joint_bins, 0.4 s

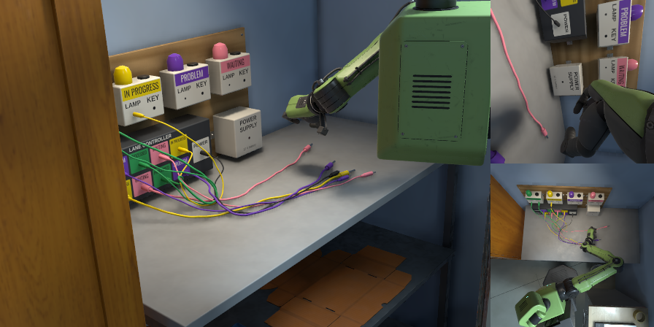R joints -38 91 122 -75 63, 401 -534 954, -1 -75 -66, 98 -13 14, 16, tips 17 25 106, 17 69 108, 6 43 74, -10 41 66. Torso joints 709. Base. Camera 1 1005 1455, 33 -87 -36, -94 -33 -6

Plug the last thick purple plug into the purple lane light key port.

98 121 106 161 154 43 128 128 128 128 128 128 128 128 128 128 128 128 128 128 128 128
